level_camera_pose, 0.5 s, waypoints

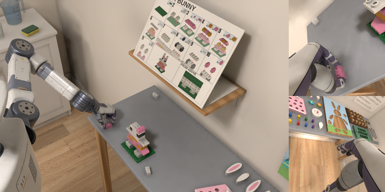R -27 917 373, 0 100 0, 100 0 6, 96, tips 15 -12 123, 21 106 124, 4 106 125, -13 107 122, -28 104 102. L -169 1124 1067, 0 100 0, -80 0 -61, 15, tips 15 -24 124, 16 -65 125, 6 -44 72, -10 -41 63, -21 -39 57. Base. Camera 1944, 0 66 75, 100 0 0
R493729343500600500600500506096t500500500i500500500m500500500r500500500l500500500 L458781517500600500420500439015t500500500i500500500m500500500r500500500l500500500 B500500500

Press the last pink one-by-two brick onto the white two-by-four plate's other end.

L468768512500600500420500439000t502477493i503521493m500500495r500500496l500499496
